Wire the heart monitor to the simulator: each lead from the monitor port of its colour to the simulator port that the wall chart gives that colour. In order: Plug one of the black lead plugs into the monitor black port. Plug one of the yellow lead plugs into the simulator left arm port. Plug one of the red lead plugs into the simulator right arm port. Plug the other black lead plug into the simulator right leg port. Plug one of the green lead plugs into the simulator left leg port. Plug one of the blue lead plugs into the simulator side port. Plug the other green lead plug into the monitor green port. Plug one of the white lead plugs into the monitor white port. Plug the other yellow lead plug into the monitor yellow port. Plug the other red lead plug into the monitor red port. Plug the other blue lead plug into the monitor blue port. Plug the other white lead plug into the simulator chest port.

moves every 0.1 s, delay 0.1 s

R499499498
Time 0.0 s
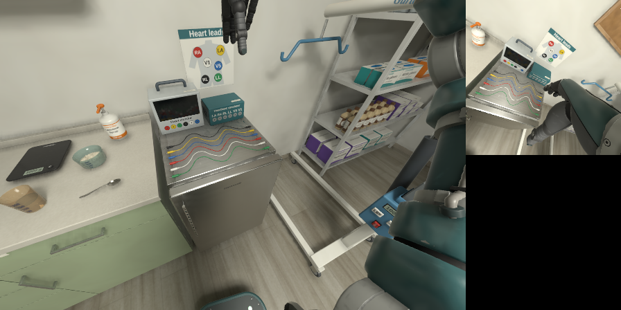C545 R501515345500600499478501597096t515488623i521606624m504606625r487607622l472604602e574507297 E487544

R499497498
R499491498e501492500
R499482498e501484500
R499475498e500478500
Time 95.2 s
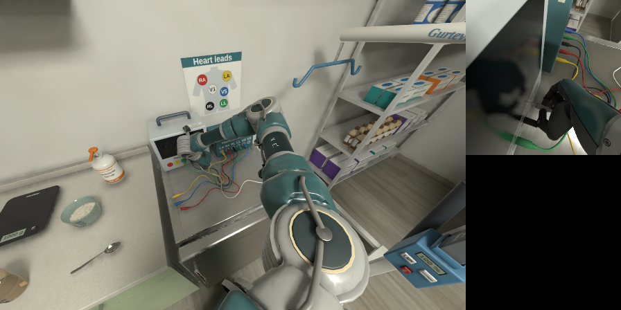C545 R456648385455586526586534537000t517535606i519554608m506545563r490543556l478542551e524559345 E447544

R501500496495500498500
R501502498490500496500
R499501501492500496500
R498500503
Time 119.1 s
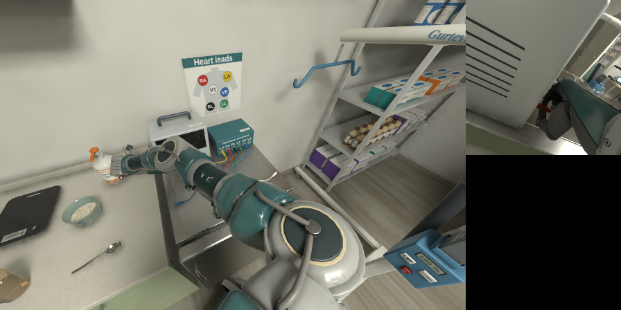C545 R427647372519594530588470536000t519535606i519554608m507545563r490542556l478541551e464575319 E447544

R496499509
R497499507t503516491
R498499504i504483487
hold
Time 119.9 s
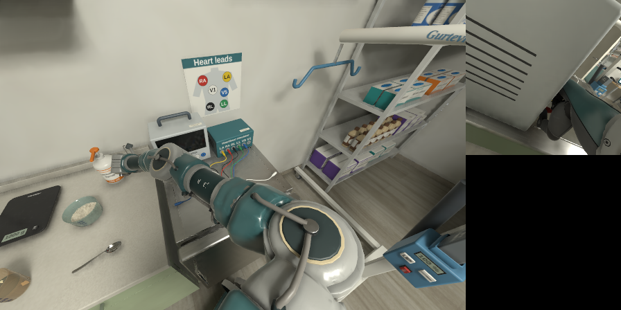C545 R426647376519594530588470538000t517535605i519555608m507545562r490543556l478542551e462577317 E447544

R502497495t500498500i500501500
R505487491t500498500i500501500
R508476484499499500500t500497500i500502499
R512476475499496501500t500492500i499510499m500499504r500498503l501498503
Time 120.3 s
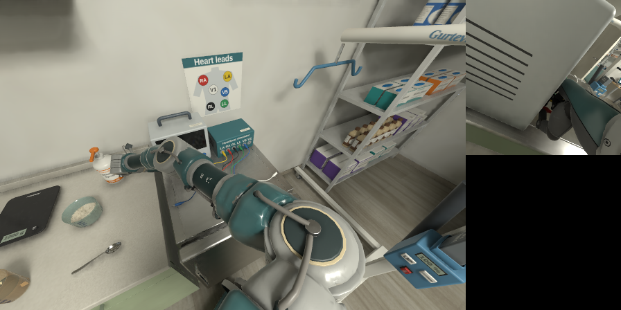C545 R427645373519594530588470538003t517533606i519557608m507545562r490543556l478542551e465573320 E447544

R515483467498494502500t499487500i498515499m500499506r500497504l500499503
R516491465497490502500t499489501i498514500m500500507r500498506l501498506
R515495467497486503500t500494500m500500506l500500504
R513499470496483504500m500500506r500500503l500499502
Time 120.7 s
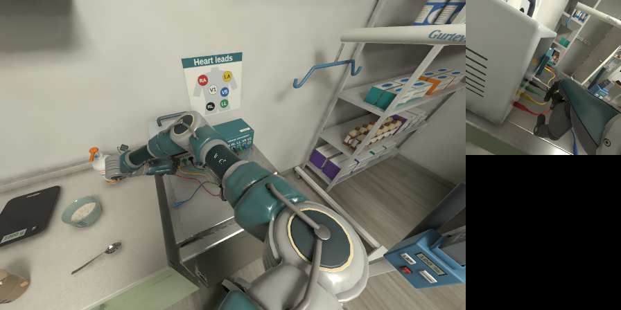C545 R432638362514595529585473546021t516521606i517570607m507544568r490540560l478540554e476562331 E447544

R511501473496483504500r500500502l500500502
R510501475496483504500r500500502e519489510
R510501475496483504500r500500502
R510501476496483504500r500500502l501500501
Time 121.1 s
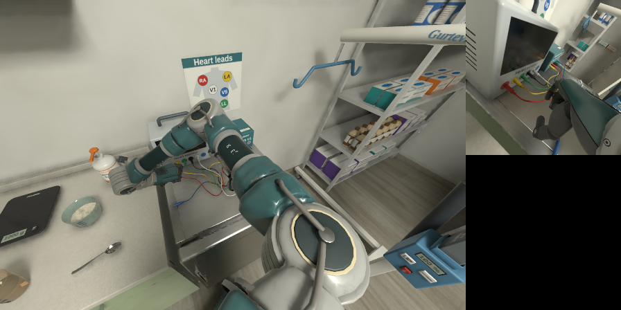C545 R436639349499597525570482569024t517520606i516574608m507544574r490540564l478540558e488556338 E447544

R511503476496483504500r500500502l501500501
R510503476496483504500
R510503475496483504500l500499501
R510505474496483504500
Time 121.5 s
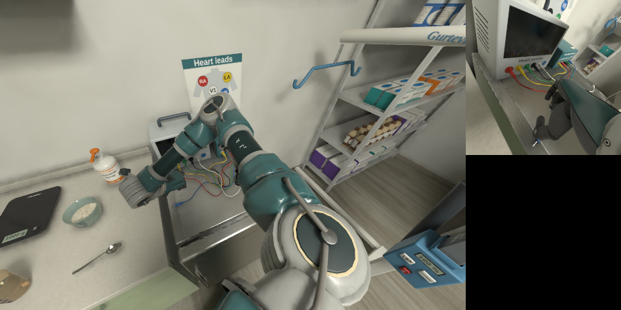C545 R440640341489597519554489584024t517520606i516574608m507544574r490540566l479540559e494555340 E447544

R511507473496483504500
R511511473496484504500
R511515474497486504500
R508513481498491503500
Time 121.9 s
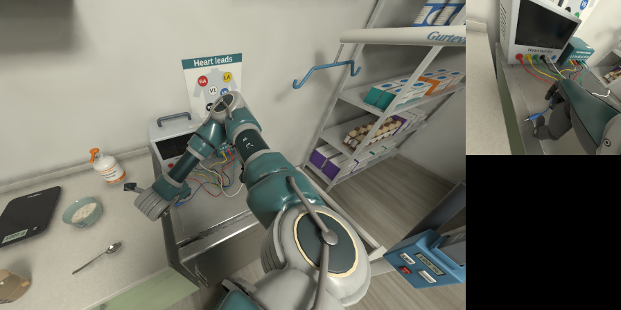C545 R443643330480597510532497595024t517520606i516574608m507544574r490540566l478539559e500555342 E447544

R504506490499496501500
hold
hold
hold
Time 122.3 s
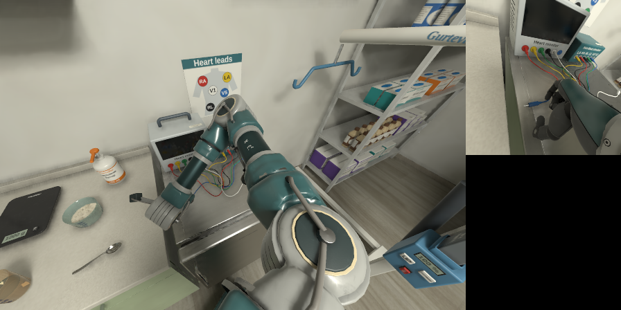C545 R445647325477597506524500597024t517520606i516574608m507544574r490540566l478539559e502557343 E447544

hold
R493511509t500503500i500496500
R488522518500501500500t500504500i500495500
R490527515
R496522506t501504500i501495500
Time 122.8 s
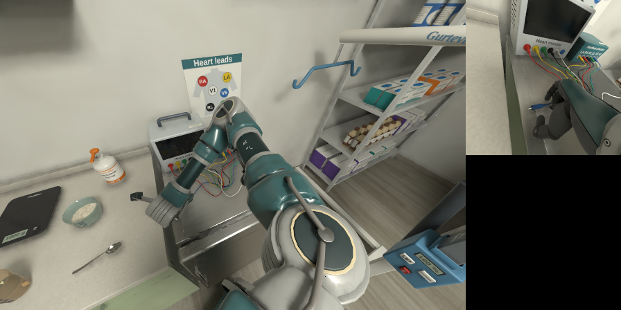C545 R442653330477597506525500597019t517523606i517570608m507544574r490540566l478539559e500561342 E447544

R500513500i501495500
Ri500495500
Rt500502500i500495500
Rt500503500i501495500
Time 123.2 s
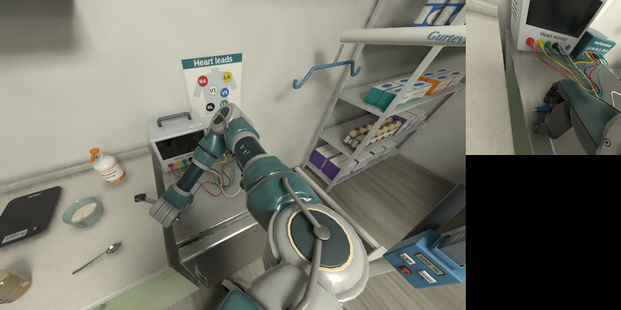C545 R442658331477597506525500597013t518526606i518564608m507544574r490540566l478539559e499563342 E447544

Rt500504500i501495500
Rt500504500i501495500
Rt500504500i500495500
Rt500504500i500495500
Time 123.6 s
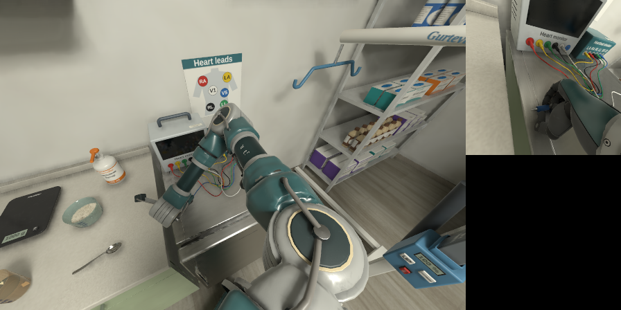C545 R442658330477597506525500597007t517530606i519559608m507544574r490540566l478539559e499563342 E447544

Rt500504500i500495500
Rt501502499i501497498
Rt501510494i502490493m500500498r500500498l501501498
Rt502518489i504484488m500500497r500500497
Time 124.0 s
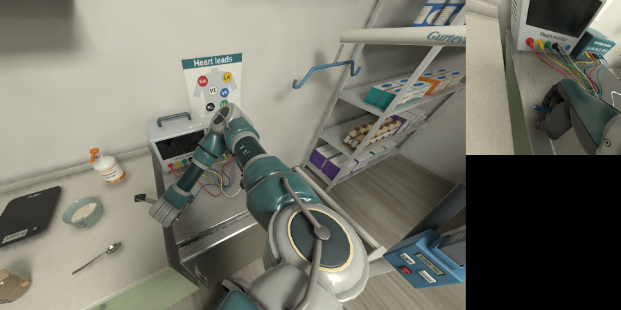C545 R442658331477597506525500597002t518532607i519555608m507544574r490540566l478539559e499563342 E447544

Rt502519488i504483487m500500497l501501497
Rt501520489i504481487m500500497r500500497
Rm500500497r500500497l500500498
Rt501519489m500500497l500500498
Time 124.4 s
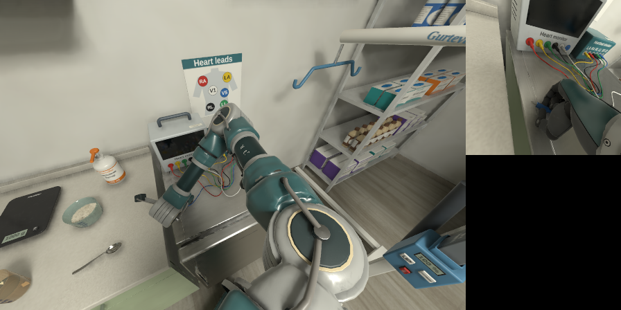C545 R442658331477597506525500597000t519535605i519555607m507544570r490540563l479540556e499563342 E447544

Ri504480486m500500497r500500497l500500498
hold
R500496499t501519488m500500497r500501497l500501498
R500486499e503489502
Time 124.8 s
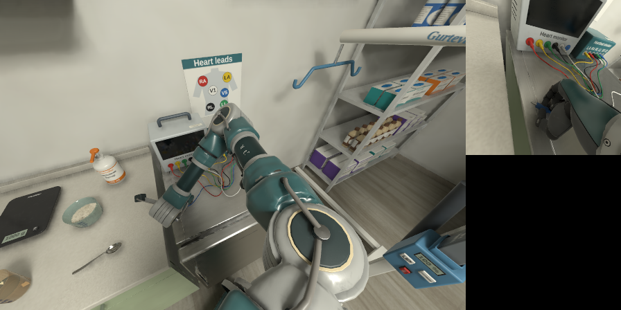C545 R442658330477597506525500597000t519535606i519554608m507544567r490540560l479540554e499563342 E447544

R503477505500501501500m500500497r500501498l500501498e511483504
R511472518500505502500
R518473529499509504500i504481484m500501498r500501498l500501498e544492509
R520481533497513506500e547500507
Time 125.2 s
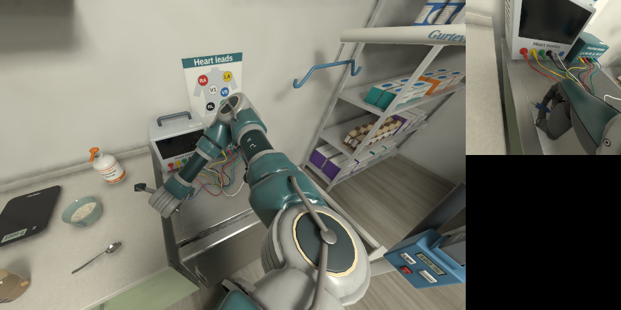C545 R445647336475597507529501596000t519535606i519554608m507544563r490541557l478541552e505556343 E447544

R520489531497516507500e540502504
R517494528497517507500r499502499
R515496525497517507500
R516498525497517507500
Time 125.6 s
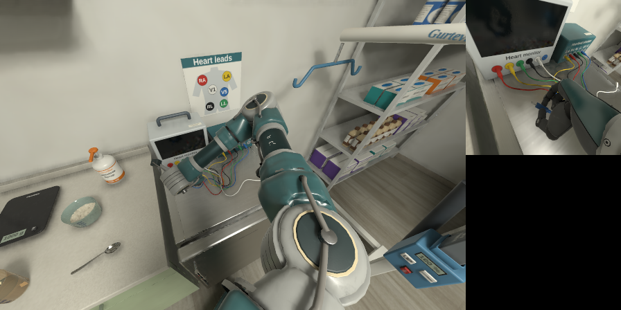C545 R452643348468594509549509586000t519535606i519554608m507545563r490543556l478542551e521556345 E447544

R516499524498517507500
R516500524497517507500
R515500524497517507500
R516501525497517507500
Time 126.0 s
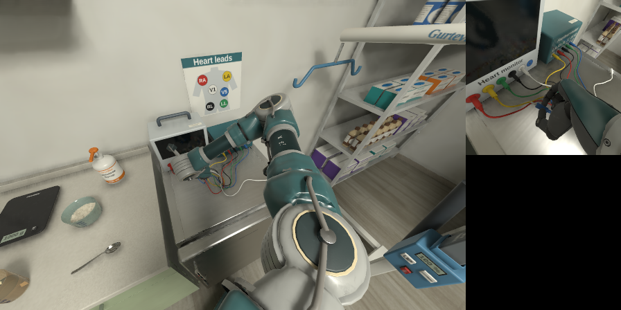C545 R458643359461591514568519571000t519535606i519554608m507545563r489543556l478542551e530557345 E447544

R516503525497517507500
R515505528497517507500
R515508530497516507500e508500499
R513511530498514506500e505501499
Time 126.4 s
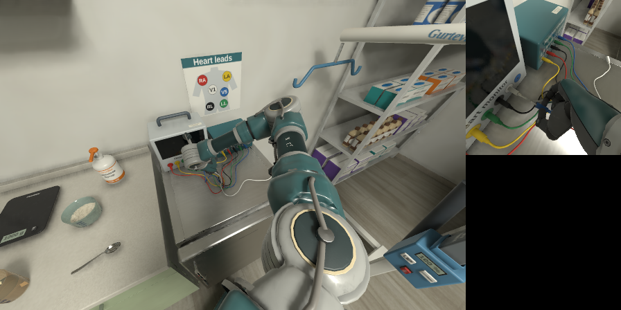C545 R465645373455587521582530549000t519535606i519554608m507545563r489543556l478542551e537558344 E447544

R511510525499510504500
R506505512499505502500
R502500503
hold
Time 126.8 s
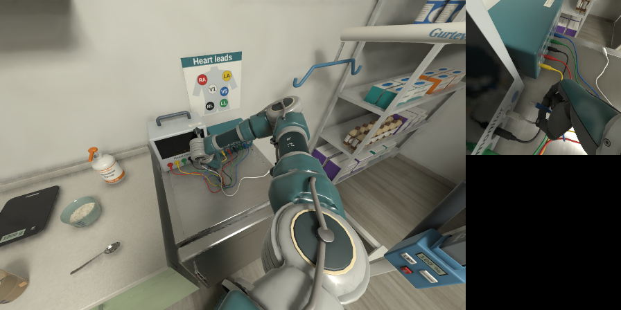C545 R468647380454586524585534540000t519535606i519554608m507545563r489543556l478542551e538558343 E447544

R500499498
hold
hold
hold
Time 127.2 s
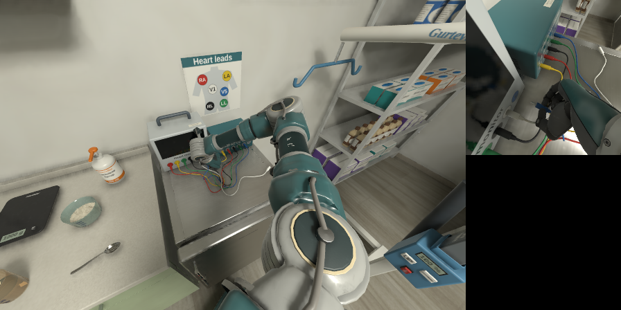C545 R468647380454586524585534541000t519535606i519554608m507545563r489543556l478542551e538558343 E447544

hold
hold
hold
hold
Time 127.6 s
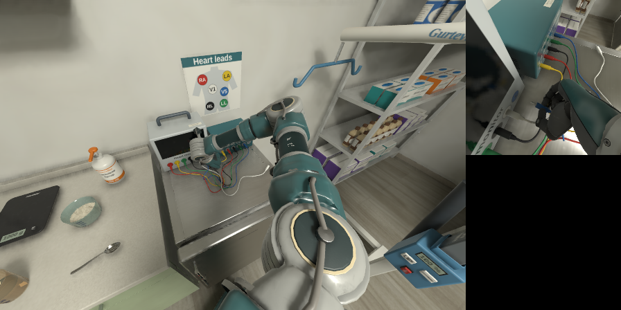C545 R468647380454586524585534541000t519535606i519554608m507545563r489543556l478542551e538558343 E447544

hold
hold
hold
hold
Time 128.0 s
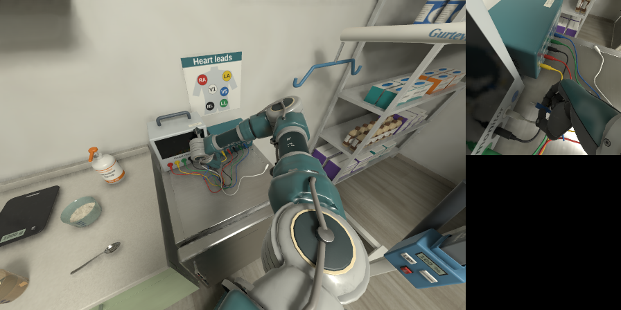C545 R468647380454586524585534541000t519535606i519554608m507545563r489543556l478542551e538558343 E447544

hold
hold
hold
hold
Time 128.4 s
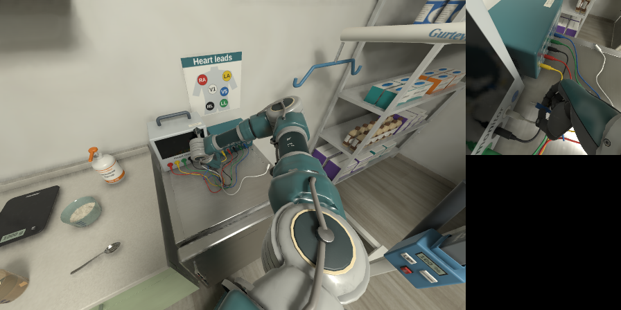C545 R468647380454586524585534541000t519535606i519554608m507545563r489543556l478542551e538558343 E447544

R495501508501499500500
R491502516501498500500
R490501518
R492500515
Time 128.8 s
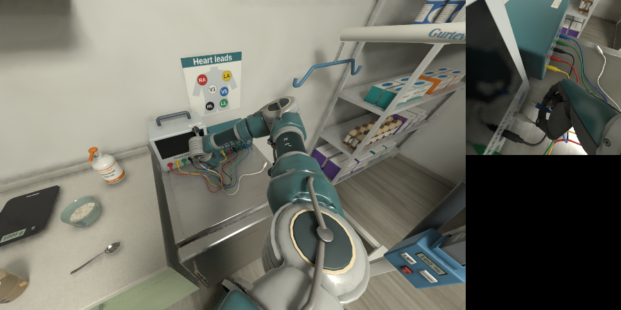C545 R465648385454585523584534542000t519535606i519554608m507545563r489543556l478542551e535559344 E447544

R495499510
R497498507
R498498503501500501500
hold
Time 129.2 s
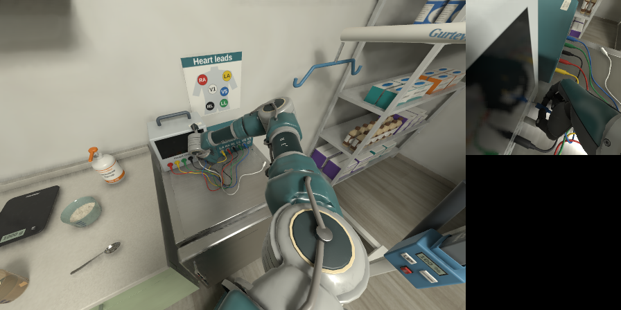C545 R464648389454586523584534542000t519535606i519554608m507545563r489543556l478542551e533559344 E447544

hold
hold
hold
hold
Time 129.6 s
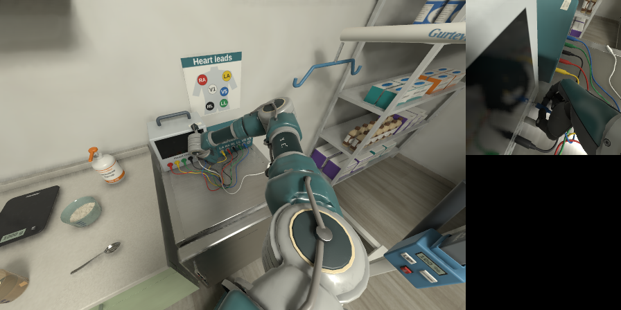C545 R463648389453585524584534543000t519535606i519554608m507545563r489543556l478542551e532559344 E447544

R500497500502502501500t500519488
R500495500504504502500t500518489
R501494501506505503500
R500493501506505503500t501517489i504481485
R499494502503503501500i504482485
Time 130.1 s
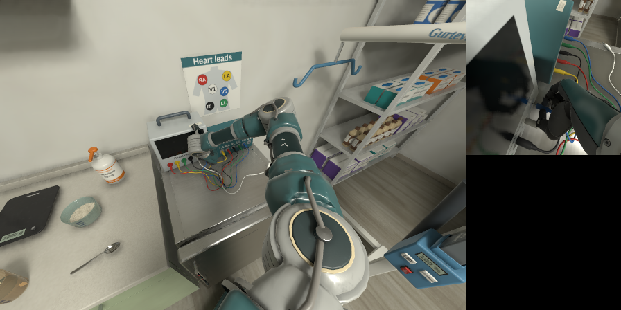C545 R464648389453583530585534540000t517535606i519554608m507545563r489543556l478542551e533559344 E447544

R498495503500501500500t501517489
R497495505t501517490
R496496505
R495496506
